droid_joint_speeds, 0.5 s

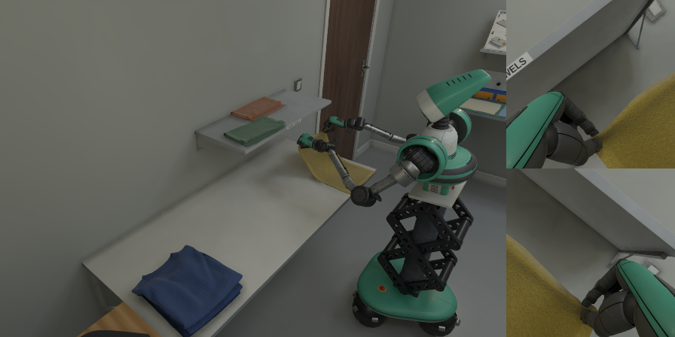R joints 40 25 -29 94 7 -39 29, 695 -140 193, 65 11 -75, 74 14 66, 0, tips 12 33 124, 17 48 125, 6 45 63, -10 43 56, -22 42 51. L joints 40 21 -28 93 7 -39 26, 696 118 195, 64 -14 -75, -74 16 -66, 0, tips 16 -36 125, 17 -50 125, 6 -45 63, -10 -43 56, -22 -42 51. Torso joints 261. Base. Camera -263 1669 1170, 55 -65 -53, -77 -64 -2

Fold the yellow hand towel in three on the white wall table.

[0.13, -0.20, 0.00, -0.47, -0.15, 0.33, 0.00, 1.00, 0.000, 0.000, 0.000, 0.000, 0.000, 0.000, 0.000, 0.000, 0.000, 0.000, 0.000, 0.000, 0.000, 0.000, 0.000, 0.12, -0.18, 0.02, -0.45, -0.16, 0.33, 0.01, 1.00, 0.000, 0.000, 0.000, 0.000, 0.000, 0.000, 0.000, 0.000, 0.000, 0.000, 0.000, 0.000, 0.000, 0.000, 0.000, 0.000, 0.000, 0.000, 0.000]
